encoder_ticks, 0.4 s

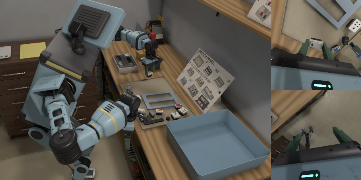R joints 130 72 -92 124 -81 96 -127, 401 -335 193, 0 0 -100, 0 -100 0, 110. L joints 120 60 -92 102 91 -89 -9, 508 339 135, 1 0 -100, -78 -63 -1, 44. Torso joints 403. Base. Camera 435 -1109 1027, -1 81 -59, 100 4 4
3529,2867,997,3460,1131,3141,598,110,3410,2727,999,3210,3081,1032,1950,44,403,0,0,2048

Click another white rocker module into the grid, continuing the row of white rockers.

3529,2867,997,3460,1131,3142,599,110,3399,2918,1029,3247,3078,1001,1727,34,403,0,0,2048
